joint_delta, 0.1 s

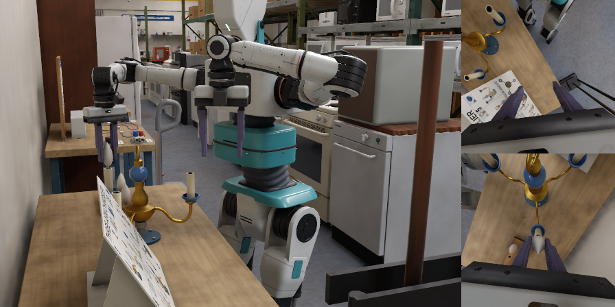R joints 100 50 -97 103 -83 89 -34, 459 -237 237, 0 0 -100, 100 -4 0, 33. L joints 112 60 -91 117 -72 101 -77, 380 260 329, 0 0 -100, -71 71 0, 78. Torso joints 395. Base. Camera 1129 1210 597, -62 -76 -22, -77 63 0

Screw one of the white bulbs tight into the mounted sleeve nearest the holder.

R500499500500499500776492 B500500500
